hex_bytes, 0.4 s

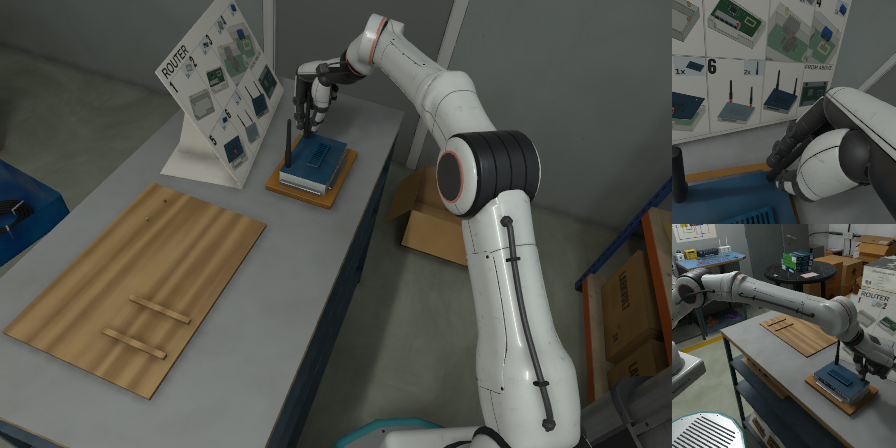R 0 637 886, -13 99 -8, -57 -1 82, 0, tips 9 54 177, 33 73 178, 9 63 99, -14 59 89, -31 59 80. Camera 726, 8 74 67, 99 -11 0

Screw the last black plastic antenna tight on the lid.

802800800800800800FFF82A7FE7E97CD8177F1800800800800800800800800800
